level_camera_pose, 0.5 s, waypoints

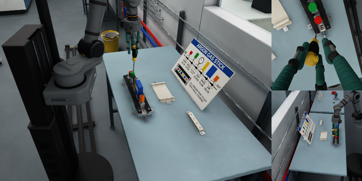R -18 627 1273, 1 100 1, -84 1 -54, 37. Base. Camera 846, 0 59 81, 100 0 0
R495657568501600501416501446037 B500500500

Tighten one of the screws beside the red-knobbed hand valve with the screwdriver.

R496658568501600500418500557028
